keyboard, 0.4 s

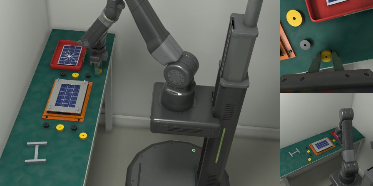R -148 1362 1640, 0 100 0, 22 0 98, 30. Base. Camera 1376, 3 68 74, 100 -4 0

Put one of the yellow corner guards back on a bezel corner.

> a22 r48 s46 q26 x5
